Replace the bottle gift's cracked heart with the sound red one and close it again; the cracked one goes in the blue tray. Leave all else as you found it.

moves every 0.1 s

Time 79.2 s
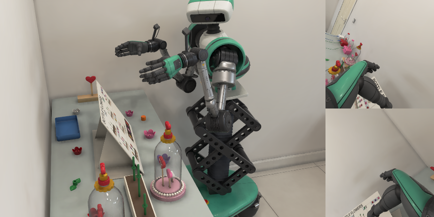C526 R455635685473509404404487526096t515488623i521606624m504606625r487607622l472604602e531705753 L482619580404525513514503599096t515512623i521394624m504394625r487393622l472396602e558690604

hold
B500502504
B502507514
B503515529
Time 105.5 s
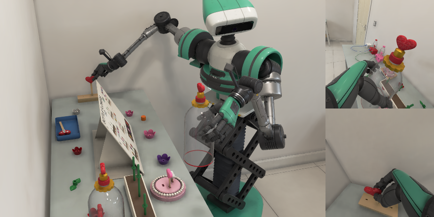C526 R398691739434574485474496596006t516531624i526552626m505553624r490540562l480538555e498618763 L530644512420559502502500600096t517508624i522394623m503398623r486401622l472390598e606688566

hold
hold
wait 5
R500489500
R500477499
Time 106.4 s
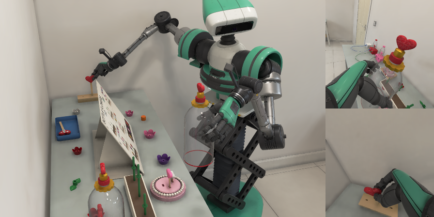C526 R398688739434574485474496596006t515531624i526552626m506553624r490541562l480538555e499618763 L530644512420559502502500600096t517508624i522394623m503398623r486401622l472390598e606688566

R500465498
R500460495501498500500
R499463479503492501500
R498471463506486502500
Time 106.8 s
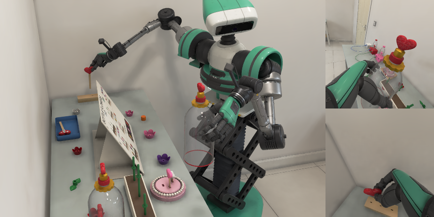C526 R398674733435574483467493594006t514532624i525551626m506554625r490541562l480538555e503613764 L530644512419559502502500600096t517508624i522394623m503398623r486401622l472390598e606688566

R498478452507482502500
R498482449507481502500
R499482447507481502500
R501480447507481503500
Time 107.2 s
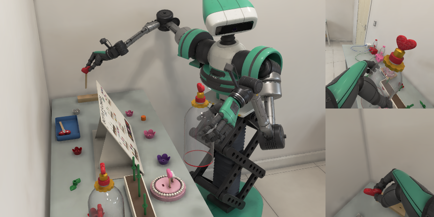C526 R398666712438574474445483581006t514532624i525551626m506554625r490541562l480538555e500615763 L530644512420559502502500600096t517508624i522394623m503398623r486401622l472390598e606688566

R503477447507482504500
R504475447507483505500
R506473448506485506500
R508472449505486506500
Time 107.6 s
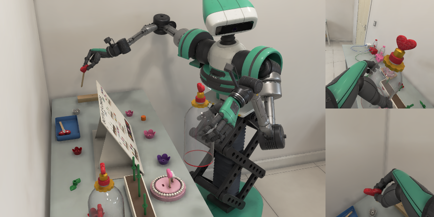C526 R400655690439572467430471565006t514532624i525551626m506554625r490541562l480538555e495620761 L530644512420559502502500600096t517508624i522394623m503398623r486401622l472390598e606688566

R509470450505487506500
R511469451504488507500
R512469452503489507500
R514469452503489506500
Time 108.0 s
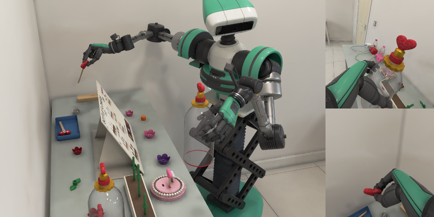C526 R405643670439569461423461551006t514532624i525551626m506554625r490541562l480538555e487631756 L530644512420559502502500600096t517508624i522394623m503398623r486401622l472390598e606688566

R517470452502490505500
R519470453502490505500
R521470454501491505500
R522470455500492505500
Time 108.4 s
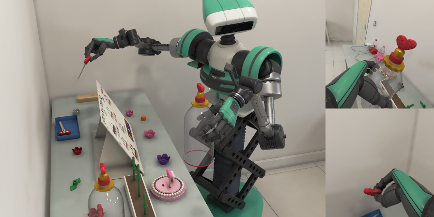C526 R414630652440566455420454539006t514532624i525551626m506554625r490541562l480538555e475647742 L530644512420559502502500600096t517508624i522394623m503398623r486401622l472390598e606688566

R525472455499492504500e478514454
R526473455499492503500e481507455
R528474455498492502500e483502454
R529476455498492500500e486499453
